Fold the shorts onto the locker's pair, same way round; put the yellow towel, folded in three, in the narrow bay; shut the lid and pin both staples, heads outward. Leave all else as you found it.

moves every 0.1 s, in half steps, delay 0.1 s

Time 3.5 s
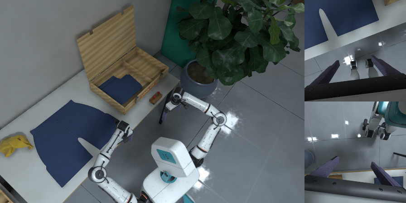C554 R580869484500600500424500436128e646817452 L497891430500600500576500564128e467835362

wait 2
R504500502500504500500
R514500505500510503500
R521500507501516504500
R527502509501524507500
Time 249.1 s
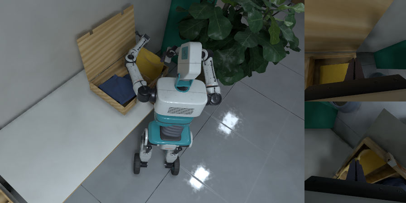C554 R571892638477589540483537409003e631794565 L520892678488582556555459573002e501832571

R491520489497496500500e505514509 L492520486
R491518489499496498500e498510504 L490520487500502500500
R490520485498498497500e492510503 L490518487499502498500
R490520485498498497500e492510503 L489520486
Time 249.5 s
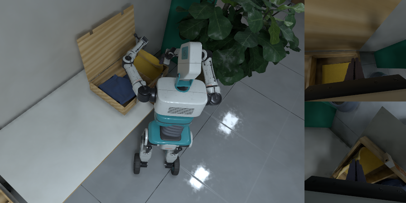C554 R569897635478590538485535408003e631796567 L518896676489582556555458573002e496834569

R490518487e495510504 L490520487
R490518487499496498500e498514507 L490520487
R490520487496496498500e497514505 L490518487
R490518487496498498500e497514505 L489518486499500498500
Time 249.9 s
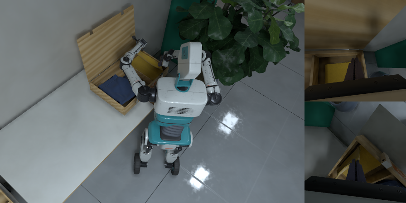C554 R567901633478590537487535407003e630798567 L516900673489582556555458573002e493835568

R489518486498498497500e501514504 L490518485
R490518485e499514506 L490518485499502498500
R490516487497498500500 L489518486
R490518487496496498500 L489518486
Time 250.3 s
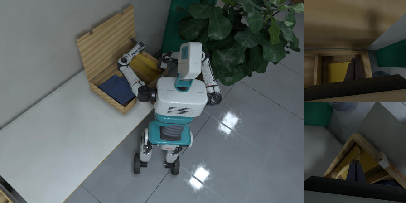C554 R565905630479591535488533406003e629801569 L514904670490583555555458572002e489837565

R490518487e497516505 L489518486502500499500
R490518485498498497500e499518506 L489516486500500497500
R490518485496498498500e499518506 L490516485
R489516486496498498500e498516504 L489516486
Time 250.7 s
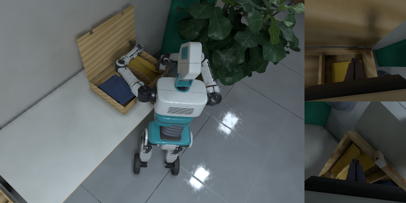C554 R562909626480593532491531405003e628806570 L511909666492583556554457572002e484839562

R489516486e495518507 L489518486499502498500
R489516486497498500500e497516505 L489518486
R489516486496496498500e498518504 L488516484
R490516485e499520506 L490516485502500499500
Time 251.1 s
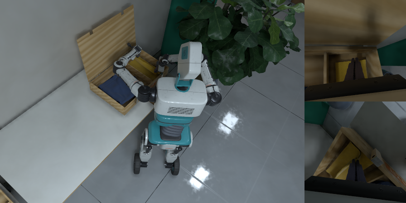C554 R560913623481594529493529404003e628810571 L509912663493583555554457572002e481840559

R489516486498498497500e500518503 L489516486500500497500
R489516486e495520504 L488516484
R489514486496498498500e497518502 L488516484
R490514485e498518504 L488516484499502498500
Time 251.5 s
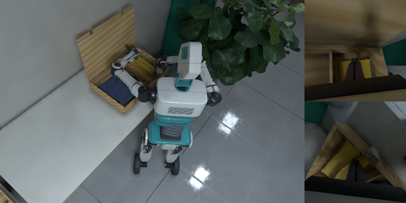C554 R557916620482594528494527404003e627814572 L506916659494583556554456572002e478841557

R492514486497498500500e495516504 L488516484
R490514487497498500500e497516502 L489514486
R491512489496498498500e500520503 L491510489500500500500
R495508491e498518504 L494508492
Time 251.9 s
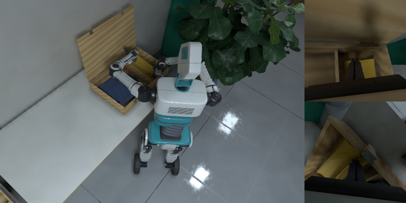C554 R555919617483595525496525403003e626817572 L504919656495583556554455571002e475842554

R495506494e502514503 L496506495
Re504508502
L499502498
hold
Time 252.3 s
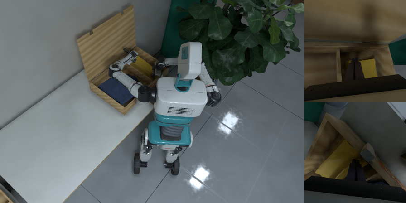C554 R555920617483595525496525403003e626819573 L503920656495583556554455571002e475843553

hold
R499502498497498500500 L499500498502500499500
R496502495497496500500 L496502495
R495502494497496500500 L495502494
R495502494496494501500 L496502495502500499500
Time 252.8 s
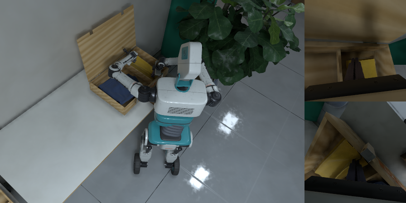C554 R554920616482595524497524403003e627820573 L503920655496582556554454571002e473843552

R496504495496494501500 L496502495
R498504497496496501500 L498502497502500499500
L499500498
L499500498
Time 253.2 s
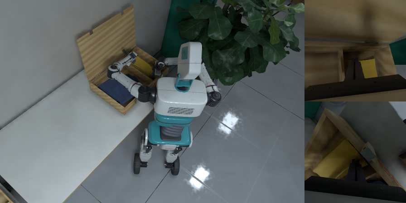C554 R554920615481596521500521402003e627821573 L502920654497582558553453570002e472843551

hold
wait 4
L498502501
hold
hold
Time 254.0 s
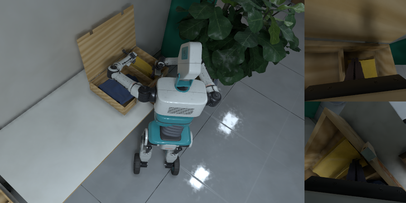C554 R554920615481596521500521402003e627821573 L502920654497582558553453570002e472843551

hold
R500500497500500500521 L500500500500500500517
hold
R500502500
hold
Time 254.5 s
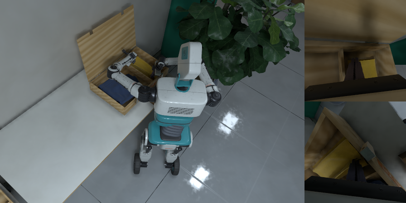C554 R554920615481596521500521402003e627821573 L502920654497582558553453570011e472843551

hold
hold
hold
hold
R502494499 L500496497
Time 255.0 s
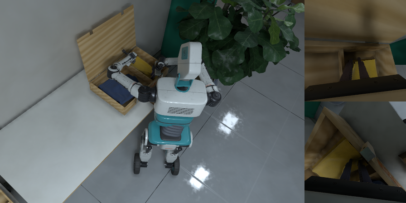C554 R553920615481596521500521402024e627821573 L502920654497582557553453570019e472843551

R502486496 L498488491
R503474495 L495476484
R505464493 L497466480
R505456493 L500458480e483476485
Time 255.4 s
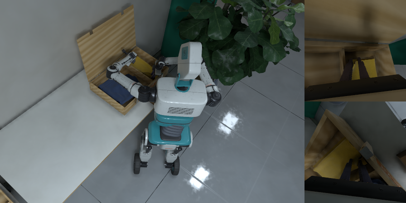C554 R554916614481596521500521402024e629817573 L501917652497582558553453570019e469841548

R505452496 L505456483497502500500
R503452500 L506456488494502499500
R502454503 L508456491493502501500
R505454506 L506454495492502499500
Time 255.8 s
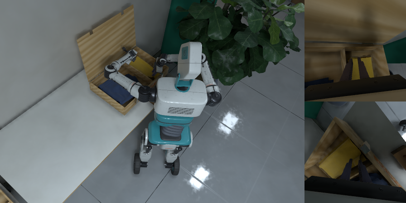C554 R555907613481596521500521402024e631812572 L502908648497583556554454571019e468837546

R506456508 L509452495492502499500
R507456509 L509454495491502502500
R510456513 L508454497491502502500
R511454514 L508454497492502499500
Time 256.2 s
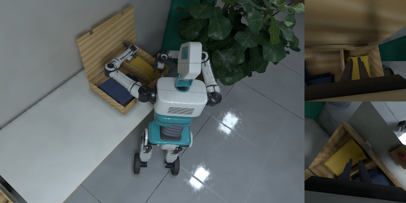C554 R556896615481596521500521402024e634806572 L504896647498586550555459573019e469832548

R510456515e507490499 L508454497492502499500e506476508
R511456517e508486497 L506454498493502501500e507474509
R512456516 L506454498494502499500
R511460514 L508458497494502499500
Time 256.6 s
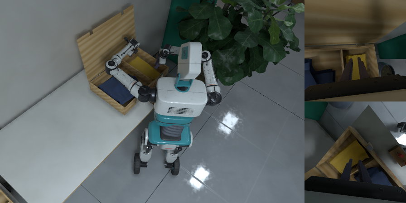C554 R559886619481596521500521402024e637803571 L506886646499589545556463574019e470827550

R510466513 L506464498496500501500
R507474509 L503472498496500501500
R505482509 L502480499
R502490506 L503488500
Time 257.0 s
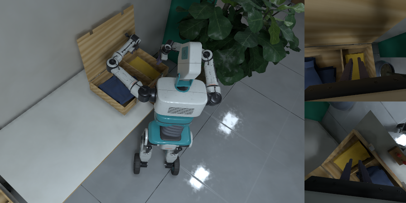C554 R561879621481596521500521402024e638801570 L507878646499591542557465575019e472825551

R501496502
hold
hold
hold
B500500505
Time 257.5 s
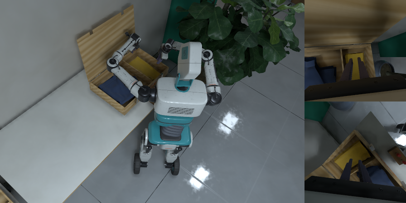C554 R561878622481596521500521402024e638801570 L507877646499591542557465575019e472824551

B500500514
B501500524
R497500500 L496500498 B501500533
R497500500 B501500542
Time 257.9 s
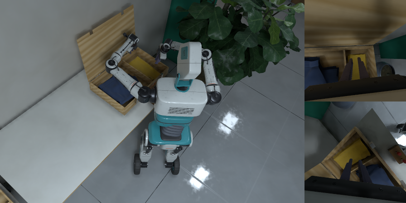C554 R554878620480596520505521402024e632801574 L499877641497591542552465578019e467824543

B501500550
L499500498 B501500557
B502500563
R497500500 B502500569
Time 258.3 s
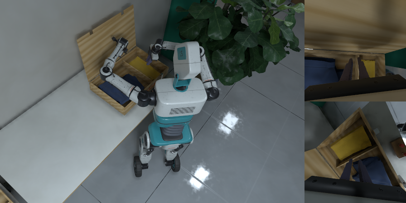C554 R536878615477596516519521404024e621801578 L478877628491591541541465584019e461824528

B502500573
L499500498 B502500576
B502500578
B502500579
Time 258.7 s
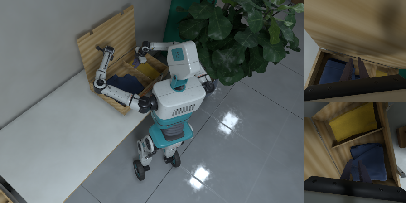C554 R504878598474596510543521412024e593801585 L445877596481591538519465592019e454824491

B502501578
B502501576
B502500572
B501500568
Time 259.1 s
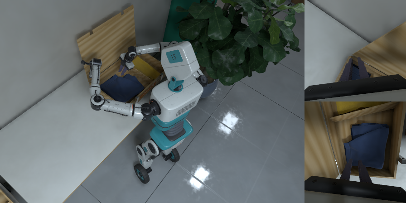C554 R480878575473596504562521425024e569801584 L423878559473591533496465594019e457824460

B501500563
B501500557
B501500549
R501500502 L500500503 B501500541
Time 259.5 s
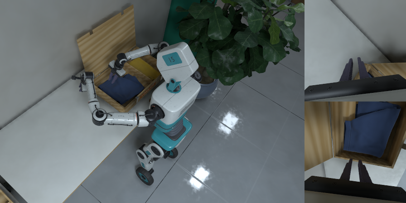C554 R465878554472596499575521438024e552801579 L412878527467591527479465591019e464825438

B501500533
L501500502499500498500 B501500524
R500500503 L501500502 B501500513
R501500504 L501500504
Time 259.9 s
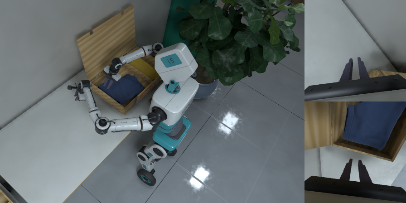C554 R460878542472596496581521445024e545801577 L409878511465591524470466589019e467824429

hold
hold
hold
R510490513501500502526
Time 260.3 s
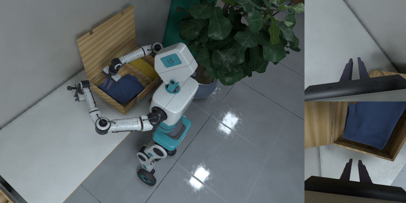C554 R460878543472596496581521445024e545801577 L409878512465591523470466589019e467824430

R521478530505502503500
R531464547507502505500
R537456557508502507500
R539454563508502507500
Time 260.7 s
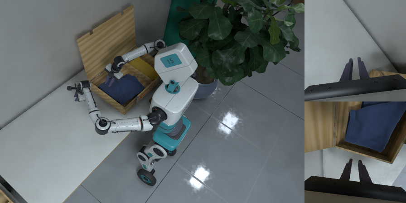C554 R465872551469595500579526445041e554793584 L409878512465591523470466589019e467824430

R538454564509504505500
R535452567509504505500
R530452568509502505500 L500500500
R530452571509502505500
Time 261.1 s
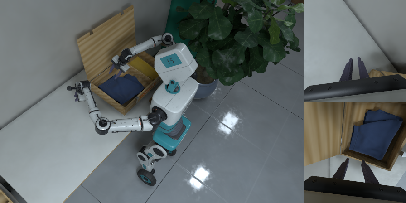C554 R472862563464593506577533445050e563787591 L409878512465591523470466589019e467824430

R527452570511504507500
R526452571511504507500
R523450571511504507500
R520450574511504507500
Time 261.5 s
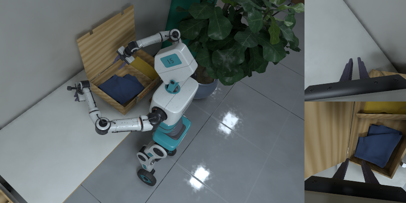C554 R479850581458590515573543446050e578782598 L409878512465591523470466589019e467824430

R518452575511504507500
R517452573511502507500
R514450573511502507500
R512450574511504507500e533492507
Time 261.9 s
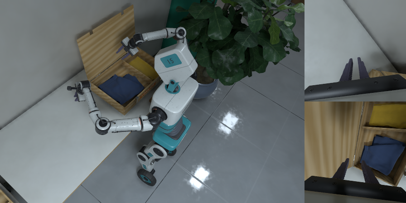C554 R482839598453586523569551449050e587782602 L409878512465591523470466589019e467824430

R511450575511504507500
R510448574512504509500
R508450575512504509500
R504450576509504508500
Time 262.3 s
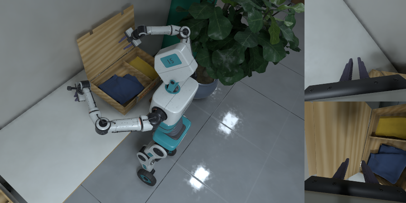C554 R485828614449581531564559451050e594781604 L409878512465591523470466589019e467824430

R498452575509502508500
R491454576509502505500
R486456577509504505500
R481458576508504507500
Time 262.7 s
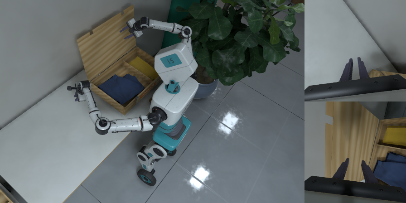C554 R484817631446576537560565454050e593782605 L409877512465591523470466589019e467824430

R478458578508502507500
R474458577509502508500
R473460572509502508500
R475464565508502507500
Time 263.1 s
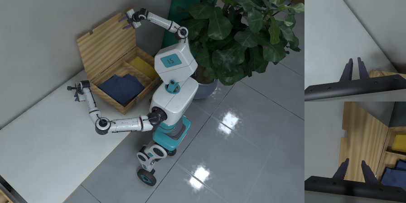C554 R479808649443571541556571457050e585785604 L409878512465591523470466589019e467824430

R478472556507504505500
R484480541505502503500
R487486525504502502500
R494490512
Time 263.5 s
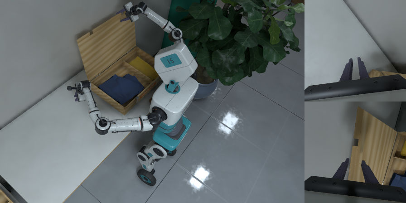C554 R474802659442568545554573459050e576787601 L409878512465591523470466589019e467824430

hold
R500498503501500502500
hold
R500502500500500500492
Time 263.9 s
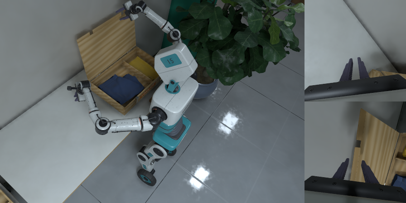C554 R474802660441567545553574459050e575787601 L409877512465591523470466589019e467824430

R498504501
R495506504
R491512507501500502500
R489516509
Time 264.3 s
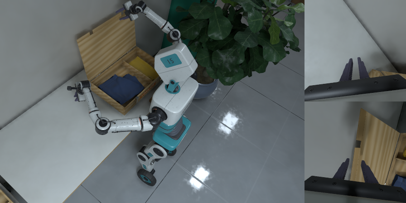C554 R473803661441567545553574459042e575788601 L409878512465591523470466589019e467824430

R489516511
R487516510
R486516508
R489514509
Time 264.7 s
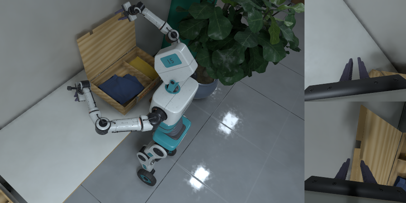C554 R470806663441567546553575459042e571790600 L409878512465591523470466589019e467824430

R490514510
R491512507
R492508503
R495504504501500502500
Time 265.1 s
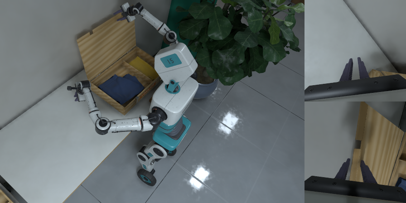C554 R469809665441567546553575459042e569792600 L409878512465591523470466589019e467824430

hold
hold
hold
hold
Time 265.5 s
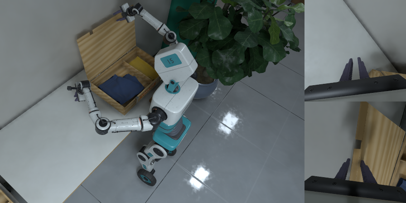C554 R468810665441566546552575460042e569793600 L409878512465591523470466589019e467824430

R505498496
R509496493497498500500
R514496489498498501500
R517498486
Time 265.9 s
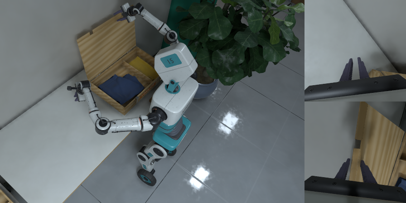C554 R470809664440566545552575459042e573791602 L409878512465591523470466589019e467824430

R522496483501500502500
R525496480500498503500
R527498479500498503500e551484513
R525498480500498503500e547484509
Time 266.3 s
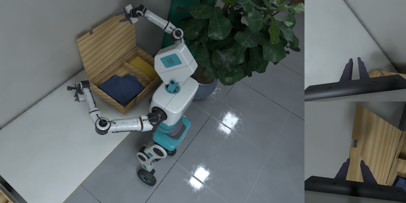C554 R475808660439565545551576460042e584788606 L409878512465591523470466589019e467824430

R524498479500498503500
R525500480500498503500
R525500480500498503500
R525500480501498502500
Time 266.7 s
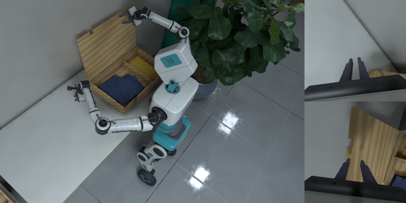C554 R481808655436563545549578461042e594786608 L409878512465591523470466589019e467824430

R525500480501498502500
R525502480500498503500
R525502480500498503500
R525502480500498503500
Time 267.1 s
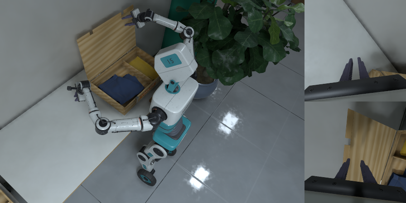C554 R486808651434561544548579463042e603786610 L409878512465591523470466589019e467824430

R525502480
R525504480501498502500
R525504480501498502500
R525506480500498503500
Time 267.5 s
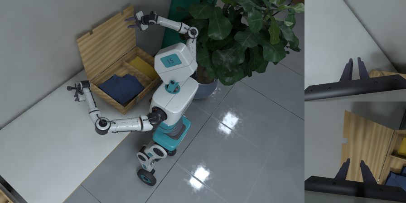C554 R491809647433559544547580464042e608787611 L409878512465591523470466589019e467824430

R524506481
R524506481498498501500
R524506481
R525508480500498500500e525520509
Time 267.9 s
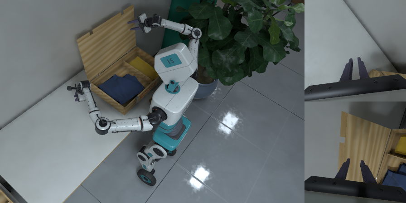C554 R497810643431558543546581464042e615789612 L409878512465591523470466589019e467824430

R525508480
R525510483498498501500
R524508481500498503500
R524508481
